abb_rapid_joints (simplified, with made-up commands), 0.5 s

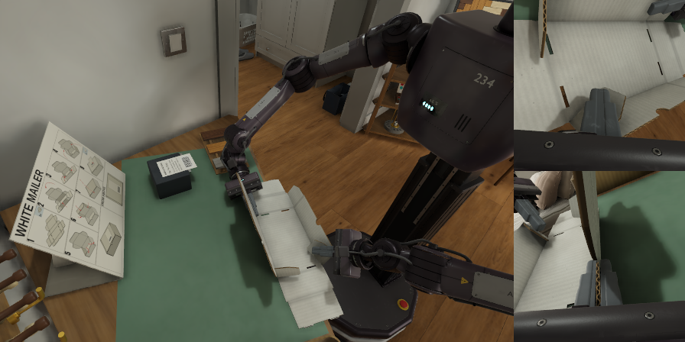R joints 46 43 -79 54 -37 61 -146, 513 -174 816, 9 96 -27, 95 -17 -28, 3. L joints 36 52 -76 110 -24 -16 -91, 417 24 830, 31 -64 -70, -51 -73 45, 0. Torso joints 767. Base. Camera 790 290 1529, -36 -61 -70, -89 46 6
T_ROB_R: MoveAbsJ [45.8,43.4,-78.7,53.6,-37.4,61.0,-146.0], v10, fine, tool0;
T_ROB_R: g_MoveTo 2.6;
T_ROB_L: MoveAbsJ [35.9,51.7,-76.2,110.5,-23.9,-16.3,-91.1], v10, fine, tool0;
T_ROB_L: g_MoveTo 0.0;
Set_torso [767.3];
Set_base [0.0,0.0,0.0];

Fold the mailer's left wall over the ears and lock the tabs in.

T_ROB_R: MoveAbsJ [45.4,43.3,-78.7,53.2,-37.1,61.3,-146.2], v10, fine, tool0;
T_ROB_R: g_MoveTo 0.0;
T_ROB_L: MoveAbsJ [25.2,67.9,-73.9,114.7,-4.4,-5.5,-93.0], v200, fine, tool0;
T_ROB_L: g_MoveTo 15.0;
Set_base [0.0,-0.2,0.0];
